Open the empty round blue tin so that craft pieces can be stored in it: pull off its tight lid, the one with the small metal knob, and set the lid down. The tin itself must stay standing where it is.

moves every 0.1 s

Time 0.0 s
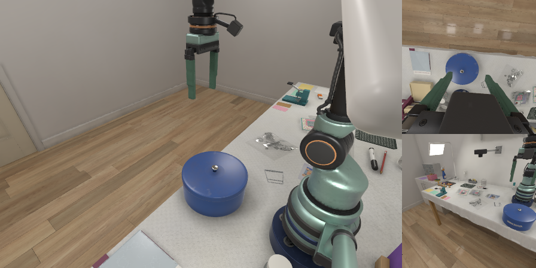C534 R500559381500600500561500579080

R500500500500500500491
R501504498
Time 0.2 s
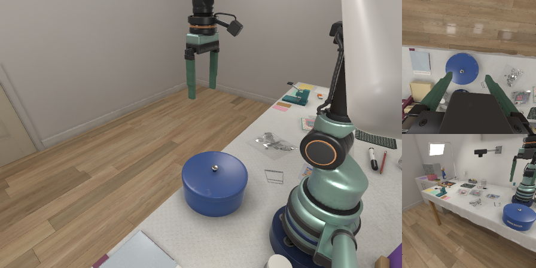C534 R500560381500600500561500579075

R502511494501500501483
R504521488502500502500
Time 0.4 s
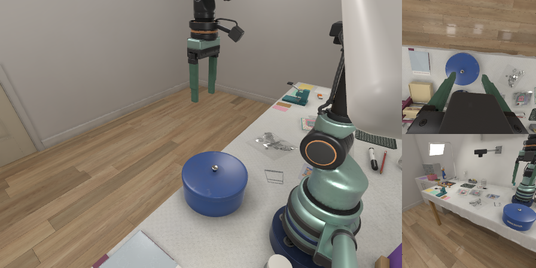C534 R500563379499600501561500579063

R507530483502500502491
R509537480502500502500
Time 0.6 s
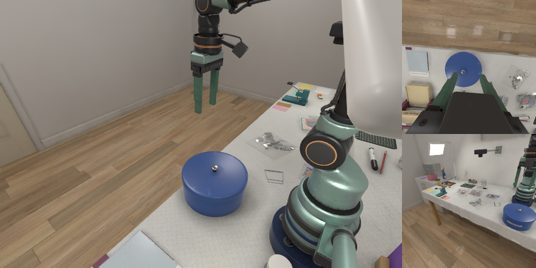C534 R502570375497600502561500579054

R509541478502500502492
R509542478502500502500
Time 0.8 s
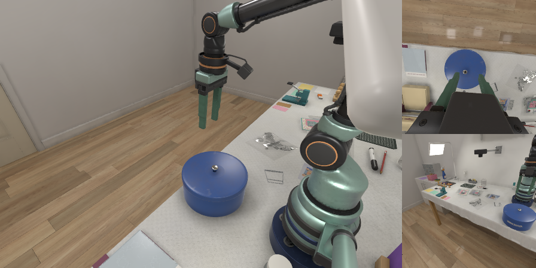C534 R504580370495600504561500579046

R508543479501500502500
R507541482501500502500
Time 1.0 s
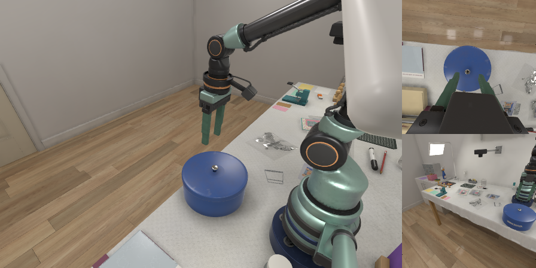C534 R506590366494600505561500579046

R505538486501501502500
R502530492502500503500
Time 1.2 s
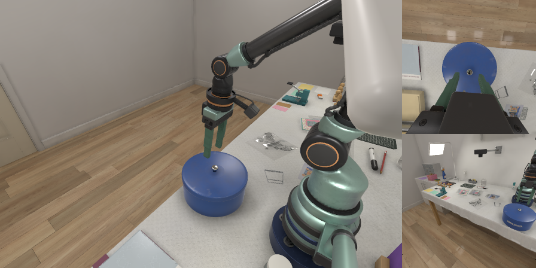C534 R507598363492600506562500579046

R501520496
R500512498501500501500
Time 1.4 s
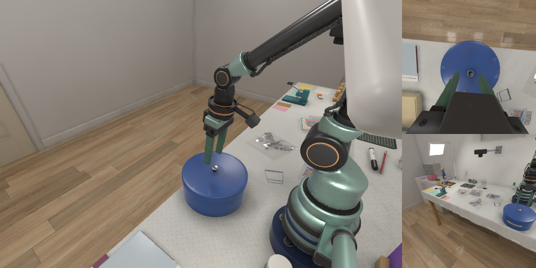C534 R507601363491599507561500579046

R499506499
R500502500
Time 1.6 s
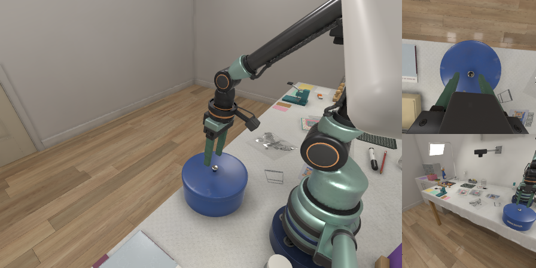C534 R507602362490599507561500579046

hold
hold
R500501500
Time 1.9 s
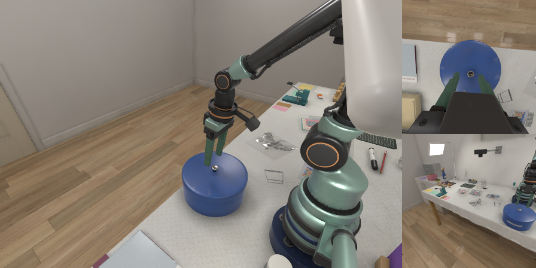C534 R507602363490599507561500579046

R502508501
R505515502
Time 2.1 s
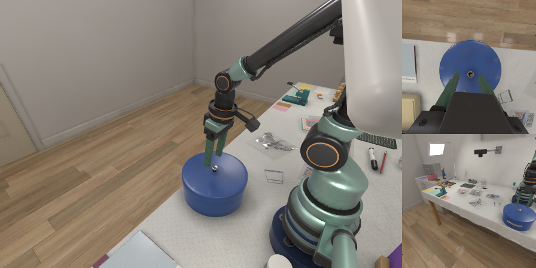C534 R508604363490599507561500579046

R505519501
R502520501
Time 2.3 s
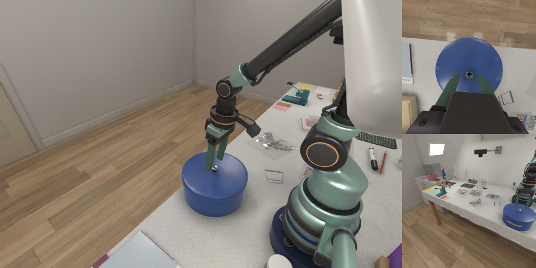C534 R509608363490599507561500579046

R501515501
R501510500
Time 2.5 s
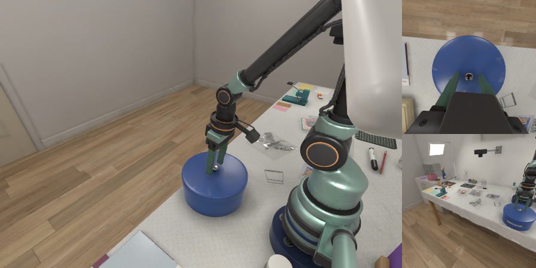C534 R509612363490599507561500579046

R500505500
hold
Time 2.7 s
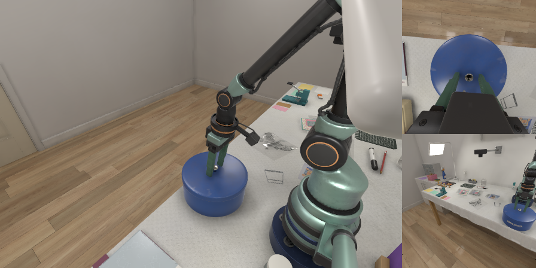C534 R509613363490599507561500579046

hold
R500500500500500500460
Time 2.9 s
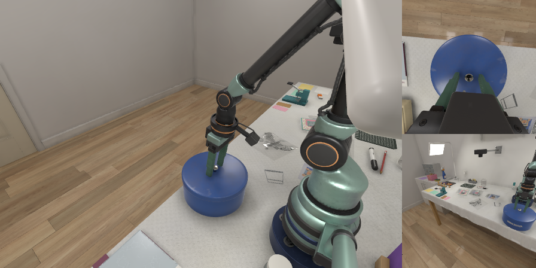C534 R509613363490599507561500579046

R500500500500500500460
R500500500500500500460
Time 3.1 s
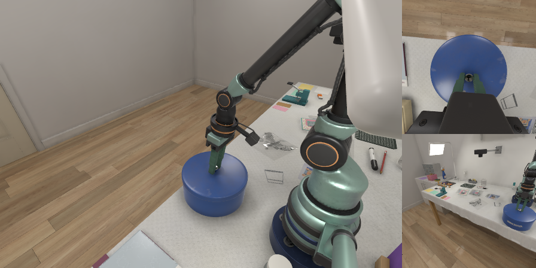C534 R509613363490599507561500579020

R500500500500500500480
R500499500
R500498500
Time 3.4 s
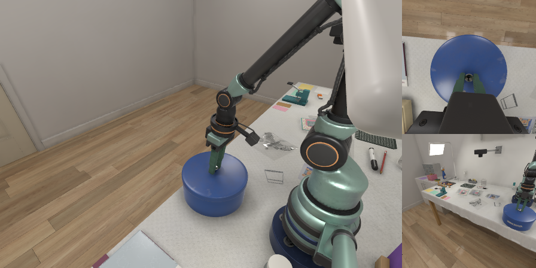C534 R509613363490599507561500579020

R500496500
R500493500
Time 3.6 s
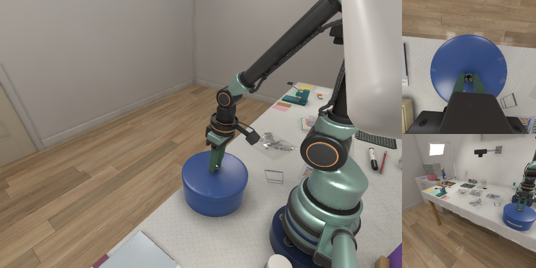C534 R509612363490599507561500579020

R500490500
R500486500
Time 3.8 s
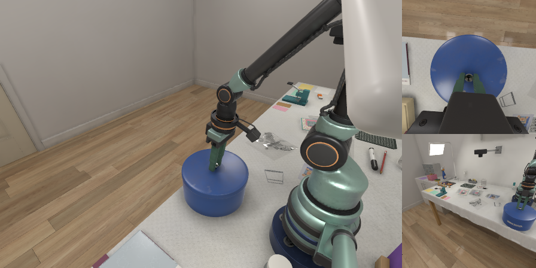C534 R509610363490599507561500579020

R500483500
R500484500
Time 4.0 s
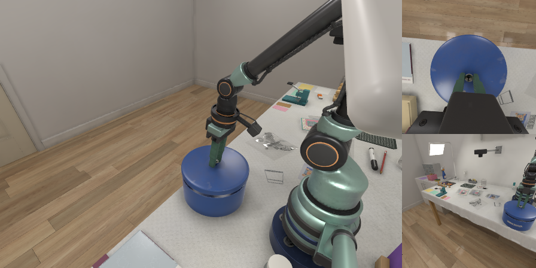C534 R509606363490599507561500579020

R500487500
R500493500
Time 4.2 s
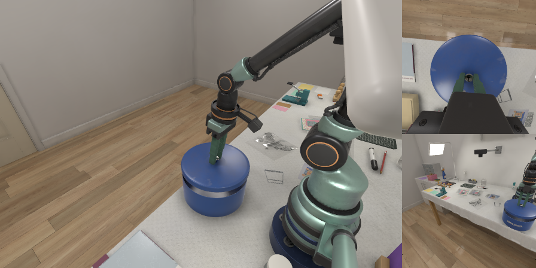C534 R509603363490599507561500579020

R500498500
hold
hold
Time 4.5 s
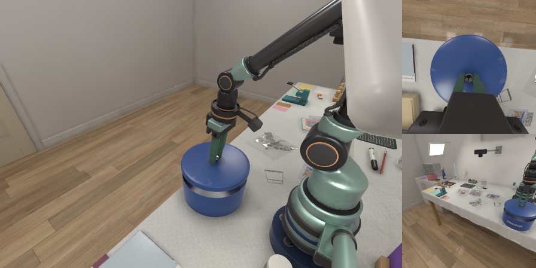C534 R509603363490599507561500579020

R506499508500504500500
R512499516500508500500
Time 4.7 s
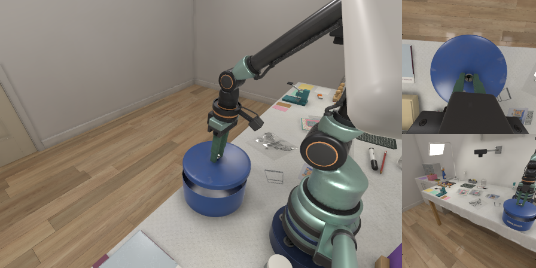C534 R511603365491599508565500576020

R520499526500513500500
R527500534500517500500
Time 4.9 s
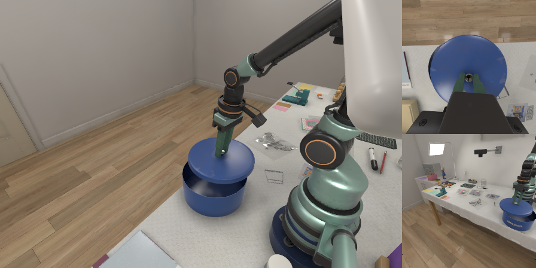C534 R515603371492599508573500569020

R531500539500519500500
R533499541500519500500
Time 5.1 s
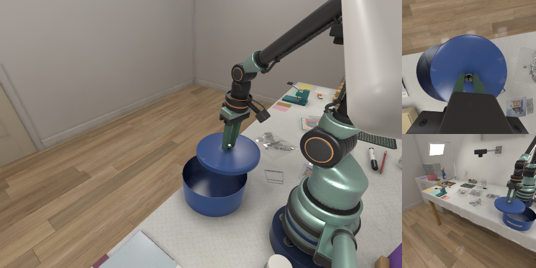C534 R521603380493599509582500557020

R534499541500518500500
R534499542501517500500
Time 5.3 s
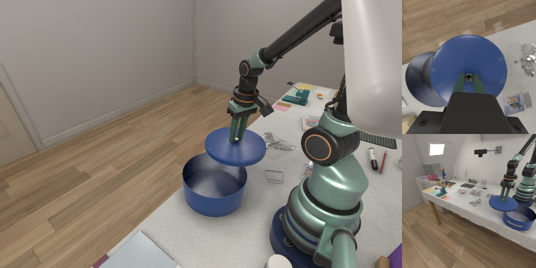C534 R528603389494599510589500546020

R534499542501516500500
R534499541500516500500
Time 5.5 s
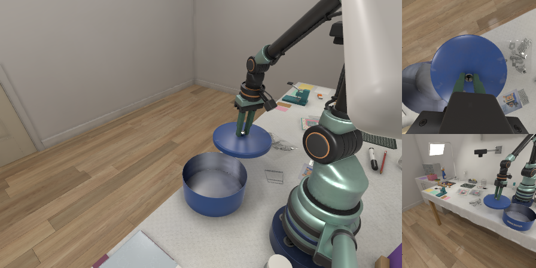C534 R535603398496599511594500534020

R534499540500514500500
R533499539501513500500
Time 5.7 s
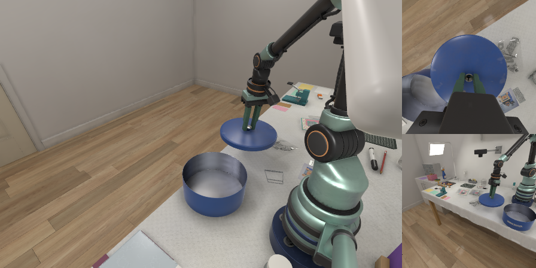C534 R542603406497599511597500524020

R533499540501513500500
R533499540501511500500
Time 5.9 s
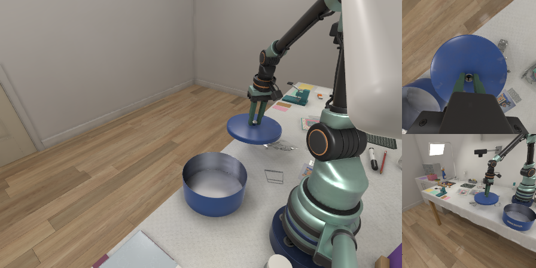C534 R549602415498599511599500515020

R533499539501510500500
R532499539501510500500
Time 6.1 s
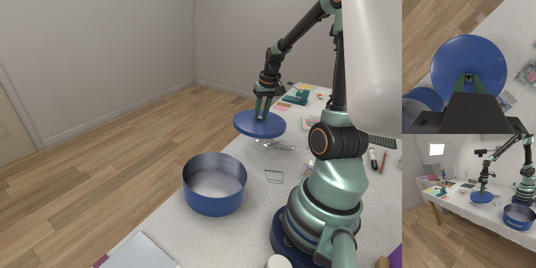C534 R556602424499599512600500507020

R532499540501509500500
R532499540501508500500
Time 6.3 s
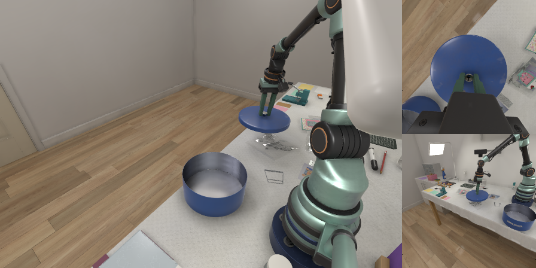C534 R563602432500599512600500501020

R532499539500508500500
R532499539501507500500
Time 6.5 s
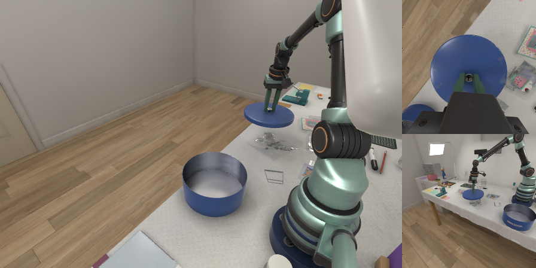C534 R569602441500599511600500495020

R532499539501506500500
R531499539501506500500
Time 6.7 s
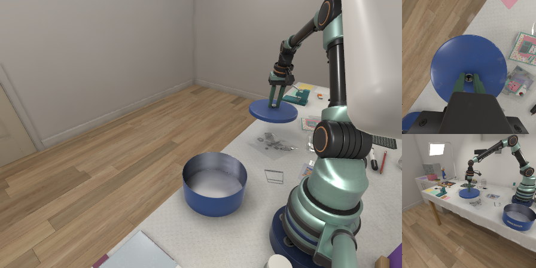C534 R576602450501599511600500490020

R531499540501506500500
R531501539501505500500
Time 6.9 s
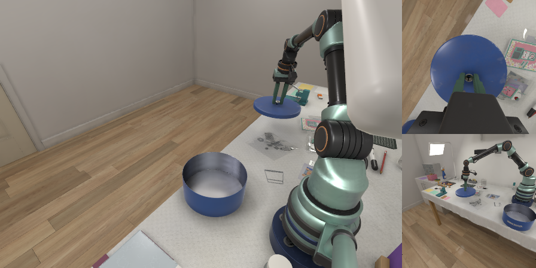C534 R583602458501599511599500486020

R528509536501505500500
R524518532501504500500
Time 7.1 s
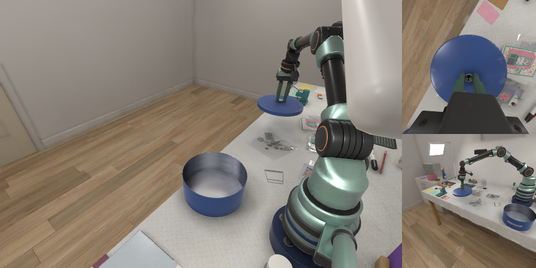C534 R589605466502599511598500482020

R519529524501502500500
R513539516501502500500
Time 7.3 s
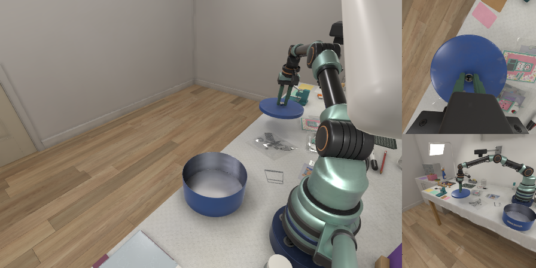C534 R593612470502599511598500480020

R506541509
R502539504
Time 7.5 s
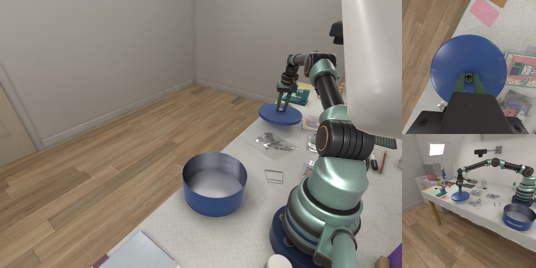C534 R593621472502599512598500480020

R500531501
R500522500
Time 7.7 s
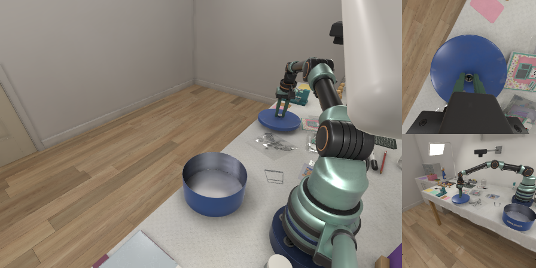C534 R594628472502599512598500480020

R500514500
R500509501
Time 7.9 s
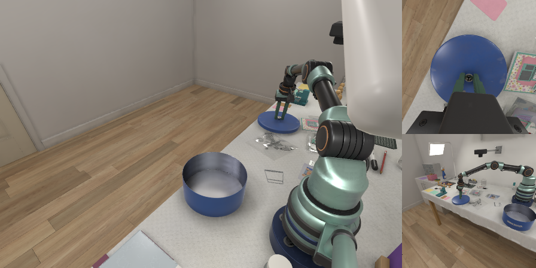C534 R594630472502599512598500480020

R499504500
hold
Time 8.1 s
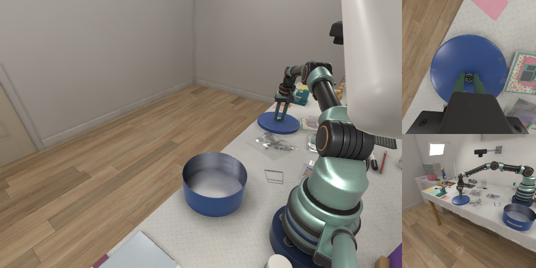C534 R593631472502599512598500480020

R500500500
hold
